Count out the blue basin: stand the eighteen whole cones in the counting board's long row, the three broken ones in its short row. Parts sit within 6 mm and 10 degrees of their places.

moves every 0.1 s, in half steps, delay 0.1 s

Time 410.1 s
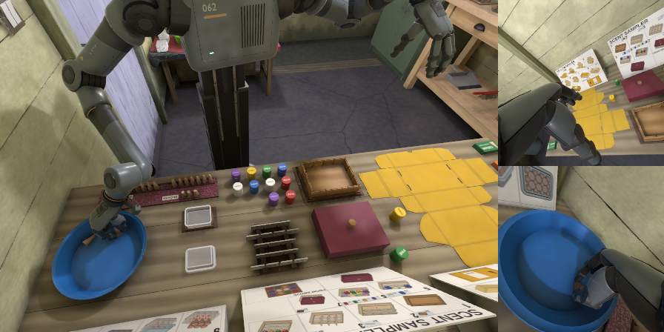C551 R396677320501600501417501444003t516533624i525561625m506544570r487540562e377598408 L613582400500600500449500586096t517513622i529394623m506393625r482393621e594583494

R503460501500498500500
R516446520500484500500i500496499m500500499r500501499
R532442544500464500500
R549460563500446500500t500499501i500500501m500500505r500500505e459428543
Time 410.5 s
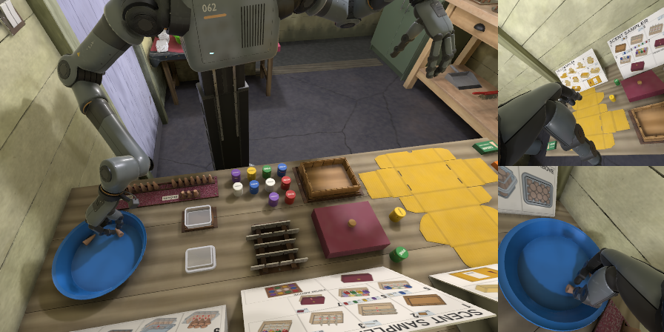C551 R398669321501600501420501440000t517537623i524556624m506544570r487540562e374594411 L613582399500600500449500586096t517513622i529394623m506393625r482393621e594583494

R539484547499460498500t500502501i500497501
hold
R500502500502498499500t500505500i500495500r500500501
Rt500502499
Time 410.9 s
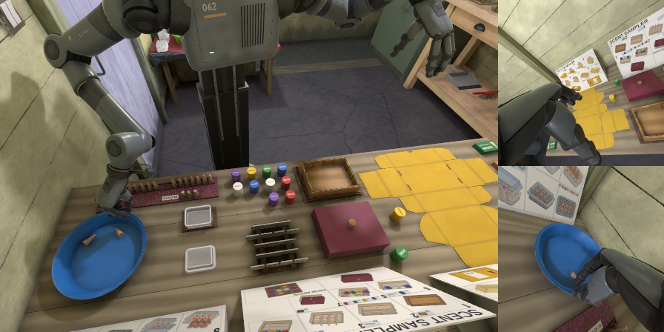C551 R405664330501600501438501421000t517538624i524554625m506544575r487540567e369584417 L613582400500600500449500586096t517513622i529394623m506393625r482393621e594583494

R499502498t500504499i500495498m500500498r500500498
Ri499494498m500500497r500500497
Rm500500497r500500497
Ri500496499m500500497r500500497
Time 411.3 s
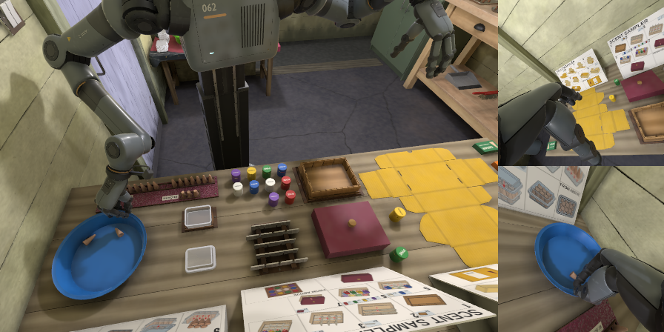C551 R405664330501600502438502421000t517540623i524551625m506544573r487540565e369584416 L613582400500600500449500586096t517513622i529394623m506393625r482393621e594583494

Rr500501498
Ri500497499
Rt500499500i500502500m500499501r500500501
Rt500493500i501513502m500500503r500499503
